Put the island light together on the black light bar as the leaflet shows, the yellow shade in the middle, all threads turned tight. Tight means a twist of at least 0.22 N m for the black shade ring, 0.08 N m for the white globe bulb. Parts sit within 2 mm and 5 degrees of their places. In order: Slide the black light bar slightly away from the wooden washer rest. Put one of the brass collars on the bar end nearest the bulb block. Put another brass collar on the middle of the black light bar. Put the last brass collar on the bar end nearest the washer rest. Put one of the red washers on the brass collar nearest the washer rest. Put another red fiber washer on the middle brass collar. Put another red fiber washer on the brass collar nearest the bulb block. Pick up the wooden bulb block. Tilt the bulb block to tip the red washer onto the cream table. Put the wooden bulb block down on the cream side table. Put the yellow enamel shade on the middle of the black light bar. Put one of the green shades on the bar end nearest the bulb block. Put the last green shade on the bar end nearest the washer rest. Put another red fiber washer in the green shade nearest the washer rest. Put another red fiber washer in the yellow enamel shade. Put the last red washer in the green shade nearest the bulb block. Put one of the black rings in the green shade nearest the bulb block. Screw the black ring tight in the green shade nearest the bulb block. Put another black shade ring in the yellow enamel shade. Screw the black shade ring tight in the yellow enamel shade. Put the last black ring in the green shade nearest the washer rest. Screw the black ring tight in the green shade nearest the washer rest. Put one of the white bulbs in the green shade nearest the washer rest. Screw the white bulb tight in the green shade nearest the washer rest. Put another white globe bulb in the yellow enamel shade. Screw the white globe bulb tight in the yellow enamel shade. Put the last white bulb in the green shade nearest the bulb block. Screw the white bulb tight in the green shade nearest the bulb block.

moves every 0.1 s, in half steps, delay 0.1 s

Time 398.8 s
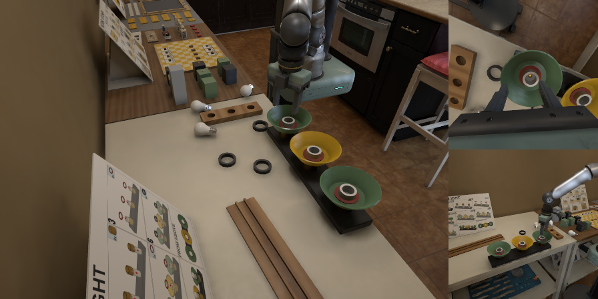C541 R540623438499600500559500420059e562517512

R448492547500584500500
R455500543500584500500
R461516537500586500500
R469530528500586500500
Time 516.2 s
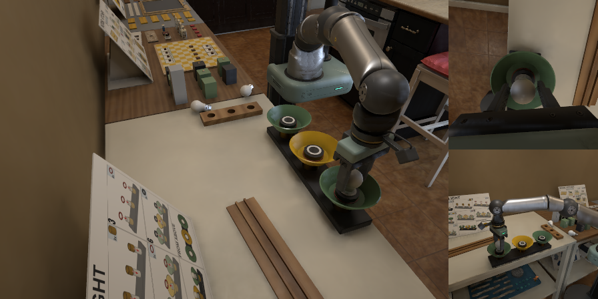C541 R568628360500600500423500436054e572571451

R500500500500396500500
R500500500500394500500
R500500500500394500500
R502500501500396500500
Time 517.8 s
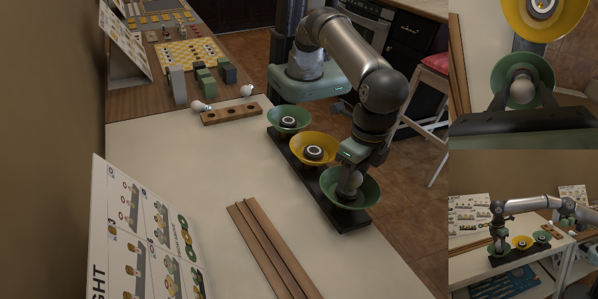C541 R568628361500600500569500573054e565571452

R500500500500394500500
R498500499500394500500
R498500499500396500500
R499500498500396500500
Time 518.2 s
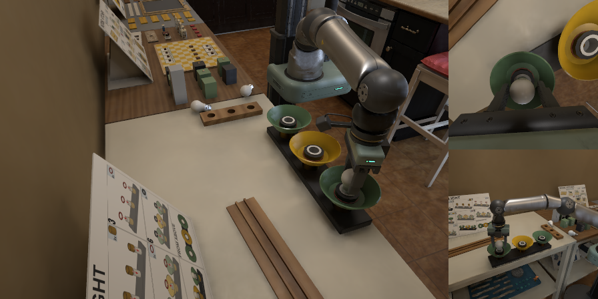C541 R568628361500600500494500600054e564572452

R500500500500420500500
R500500500500462500500e491506499
hold
hold
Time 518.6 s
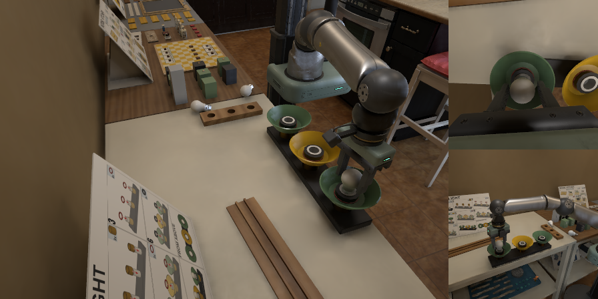C541 R568628361500600500458500591054e562573451

hold
R500500500500500500486
hold
hold
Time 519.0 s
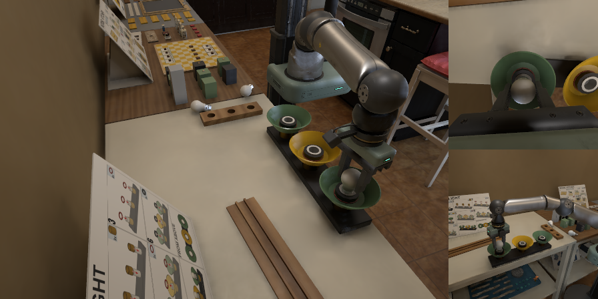C541 R568628361500600500458500591043e563573451

hold
R501500502500524500495
R501500502500568500500
R501500502500598500500
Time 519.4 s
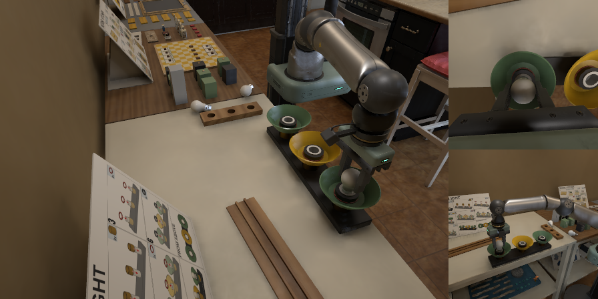C541 R568628361500600500481500598043e563573451

R501500502500606500500
R502500501500606500500
R502500501500606500500
R502500501500606500500
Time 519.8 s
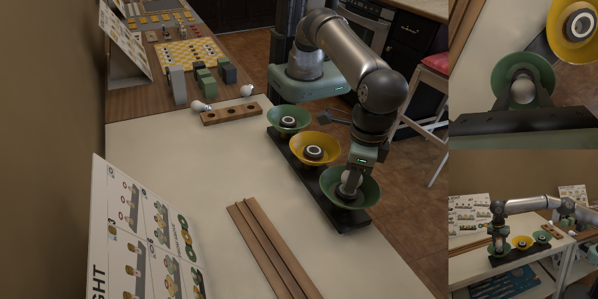C541 R568628361500600500558500581043e565571452

R502500501500606500500
R504500501500606500500
R504500501500608500500
R504500501500608500500e505502496
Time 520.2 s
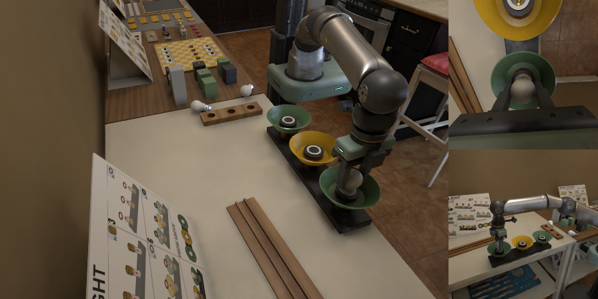C541 R568628361500600500599500512043e567570452

R504500501500606500500
R504500499500604500500
R504500499500606500500
R504500499500606500500
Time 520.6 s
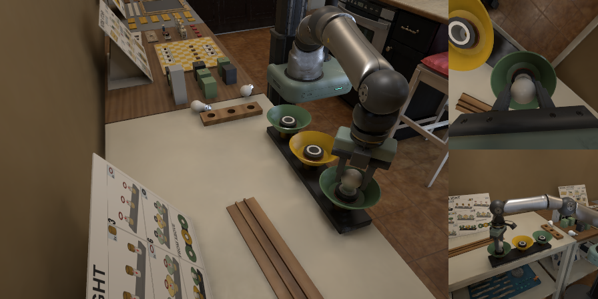C541 R568629361499600500577500436043e568571451

R503500497500606500500
R503500497500606500500
R503500497500606500500
R503500497500606500500
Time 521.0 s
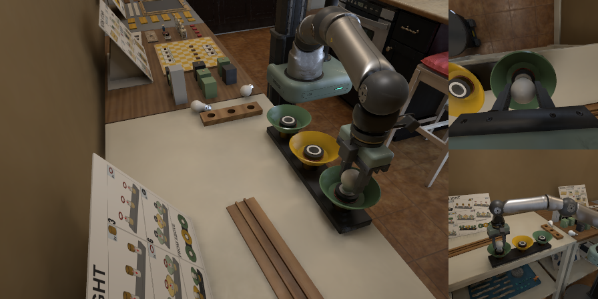C541 R568629361500600500506500400043e571571451

R501500498500606500500
R501500498500606500500
R501500498500606500500
R501500498500606500500
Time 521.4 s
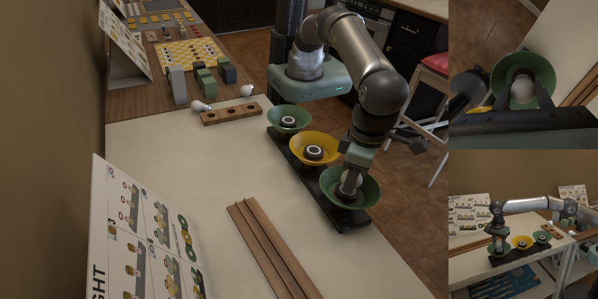C541 R568629361500600500431500428043e573571451

R499500498500606500500e501502496
R499500498500582500500
R499500498500538500500
hold
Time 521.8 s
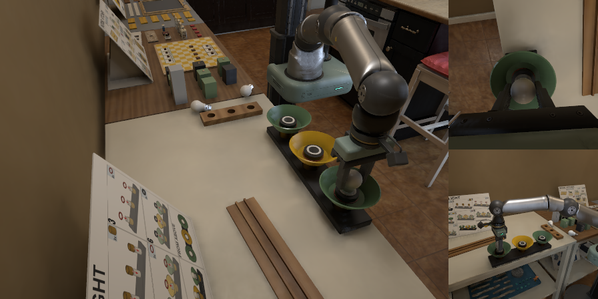C541 R568629361500600501403500476043e573571451

hold
R500500500
hold
hold
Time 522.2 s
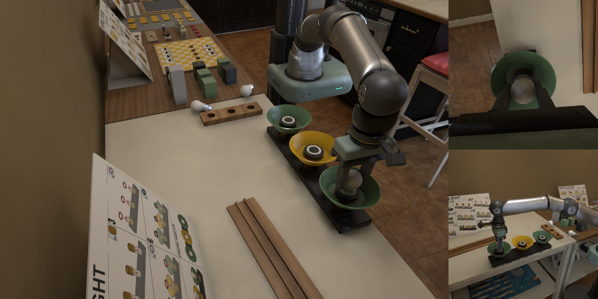C541 R568629361500600501403500477043e573570451

hold
R500500500500500500511
hold
hold
hold
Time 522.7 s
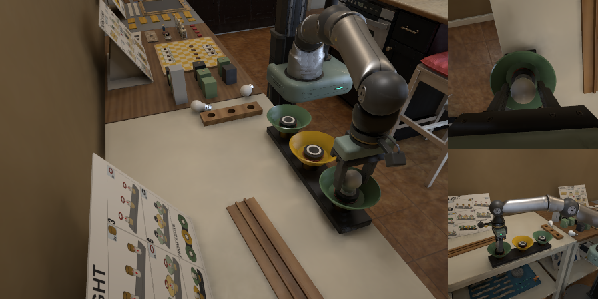C541 R568629361500600501403500477054e573570451

R500500500500496500500
R499500498500462500500
R501500498500416500500
R502500499500392500500
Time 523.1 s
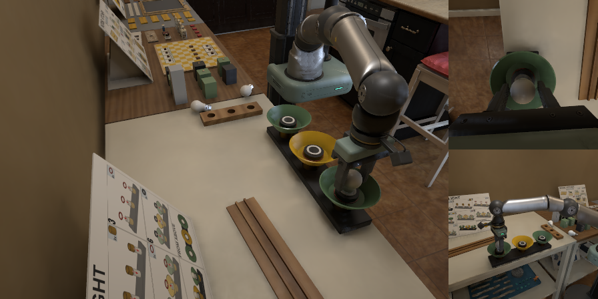C541 R568629361500600501415500447054e573571451

R502500499500388500500
R502500499500388500500
R502502499500388500500
R500500500500388500500
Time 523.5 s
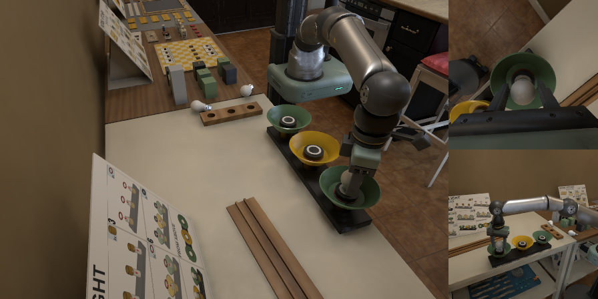C541 R568629360499600500486500401054e571571451

R501500502502386499500
R501500502502388499500
R501500502500388500500
R501500502500388500500e482498503
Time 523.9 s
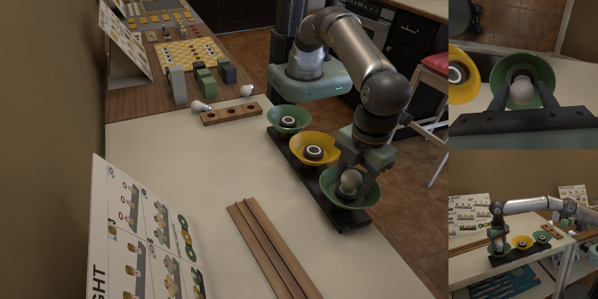C541 R568629361499600500567501426054e570570451

R501500502500388500500
R498500501500388500500
R501500502500386500500
R499500502502388499500
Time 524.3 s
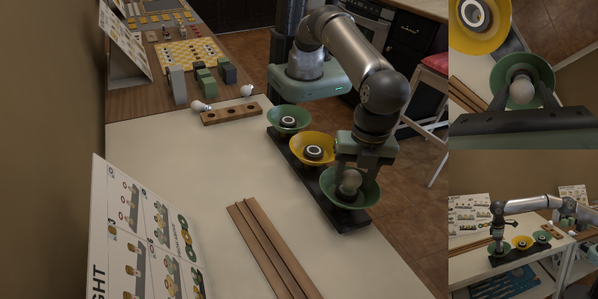C541 R568629361499600500600501504054e566570452

R498500501502388499500
R500500500500388500500
R500500500500388500500
R498500501500388500500
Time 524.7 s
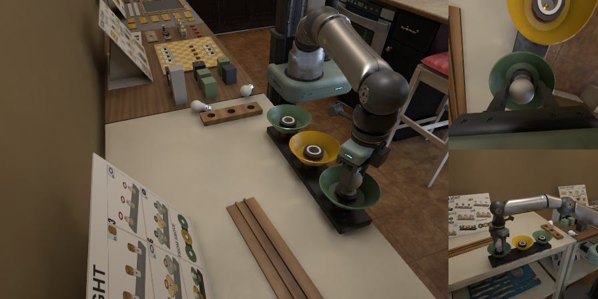C541 R568629361500600500562500579054e565571452

R498500499500388500500
R498498499500388500500
R500500500500390500500
R500502500500426500500
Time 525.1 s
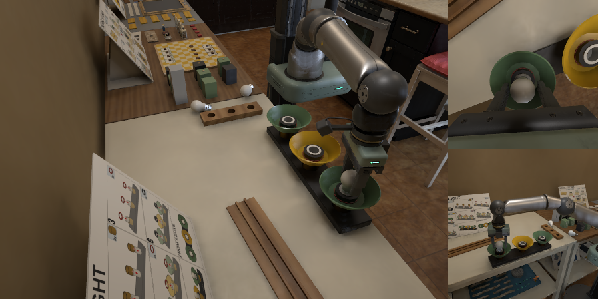C541 R568629361500600500480500598054e563572452

R500500500500472500500
hold
hold
R500502500500500500486
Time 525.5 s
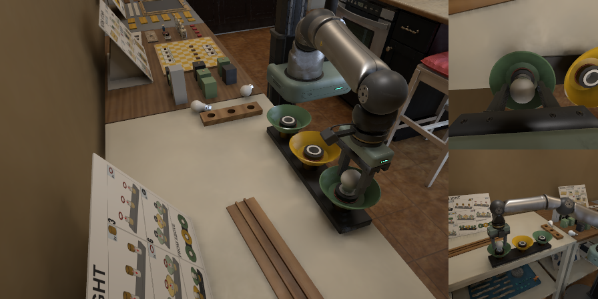C541 R568629361500600500468500595054e563572452

hold
R498500501500502500494
hold
R498500501500504500500
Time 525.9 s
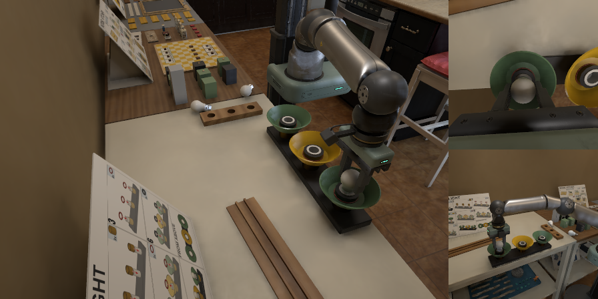C541 R568629361500600500469500595043e563572451

R501500502500538500500e496502499
R501500502500584500500
R501500502500608500500
R501500502500614500500
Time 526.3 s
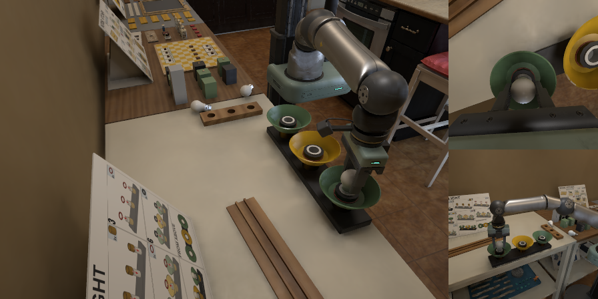C541 R568629361500600500521500598043e564572452

R501500502500612500500
R503500503500612500500
R503500503500614500500
R503500503500614500500
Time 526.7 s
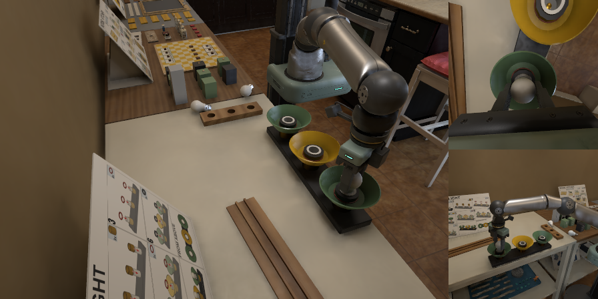C541 R568629361500600500588500547043e566571452

R505500503500612500500
R505500503502612499500
R504500501502614499500e510504497
R504500501500614500500
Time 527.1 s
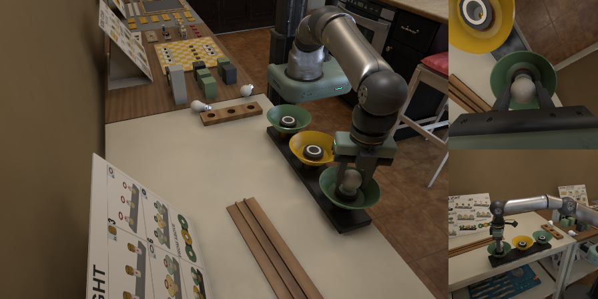C541 R568629361500600500593500462043e568571451

R506500500500612500500
R506500498500612500500
R506500498500612500500
R506500498500614500500
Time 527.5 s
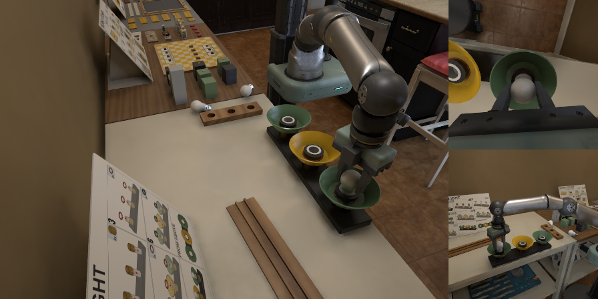C541 R568629361499600500531500405043e570570451

R505500496500614500500
R503500497500610500500
R503500497500584500500e501506498
R503500497500552500500
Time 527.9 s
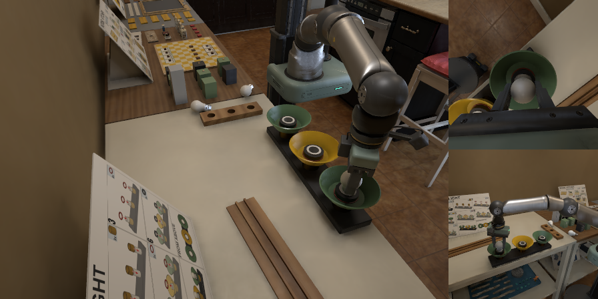C541 R568629361499600501456500410043e572571451

R503500497499538498500
R503500495499534498500
R503500495500534500500
R503500495500534500500
